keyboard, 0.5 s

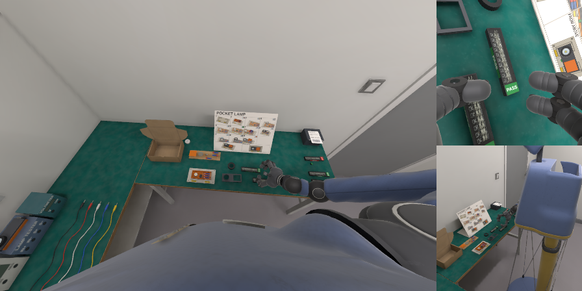R 262 850 390, -31 74 60, 43 -45 78, 40, tips 0 -32 159, 15 30 160, -15 31 160. Base. Head -5 55. Camera 934, 0 82 57, 100 1 0

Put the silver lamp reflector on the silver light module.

> d129 f18 s4 k4 e25 j13
